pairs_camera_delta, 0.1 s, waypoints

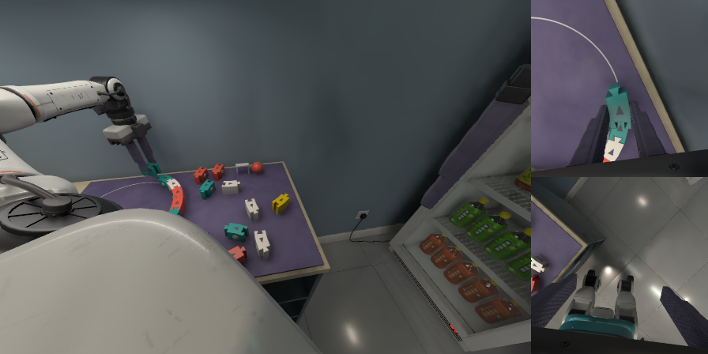R 245 54 169, 0 76 65, 70 46 -55, 128. L -433 -44 654, 0 77 64, 15 -63 76, 32. Base. Head 46 40. Camera 486, 0 -76 -64

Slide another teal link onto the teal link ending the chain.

R: position x=+0 y=+0 z=+0 | L: position x=+0 y=+3 z=+2 rotation rx=+0.0 ry=+0.3 rz=+0.5 grip=-11 | base forward=+0 left=+0 turn_left=+0.0 | head pan=-0.3 tilt=-0.1
